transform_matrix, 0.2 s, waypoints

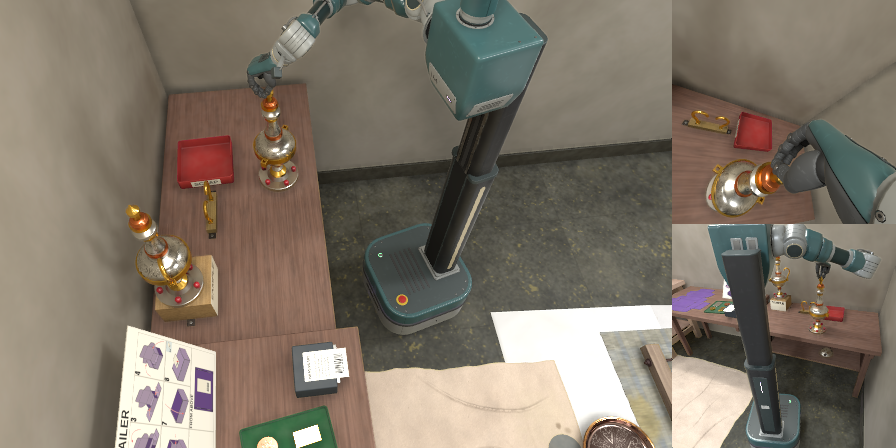R 475 -309 1129, 1 0 -100, 79 -62 1, 0, tips 24 44 120, 23 54 124, 6 58 125, -10 43 56, -22 42 51. Base. Camera 669 761 2165, -19 -48 -86, -93 36 0
matrix: 0.615 0.788 0.012 0.475 0.788 -0.615 -0.004 -0.309 0.004 0.012 -1.000 1.129; gripper: 0.000; thumb: 0.024 0.044 0.120; index: 0.023 0.054 0.124; middle: 0.006 0.058 0.125; ring: -0.010 0.043 0.056; little: -0.022 0.042 0.051
base: 0.000 0.000 0.000

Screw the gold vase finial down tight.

matrix: 0.610 0.793 0.002 0.473 0.793 -0.610 -0.003 -0.308 -0.001 0.003 -1.000 1.127; gripper: 0.009; thumb: 0.016 0.031 0.124; index: 0.023 0.064 0.125; middle: 0.007 0.064 0.125; ring: -0.010 0.040 0.060; little: -0.021 0.041 0.055
